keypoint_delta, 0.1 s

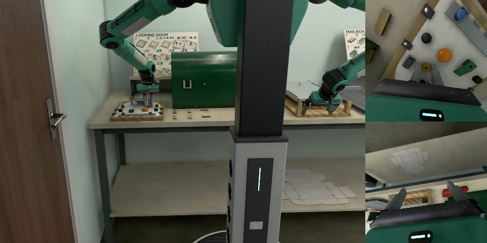R 589 438 1389, -1 81 59, -100 0 -2, 110. L -194 495 1742, 0 100 -1, -88 0 -48, 25. Base. Camera 532, 0 32 95, 100 1 0

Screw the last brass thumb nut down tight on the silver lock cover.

R500500500 L500497500510500505491500495 B500500500
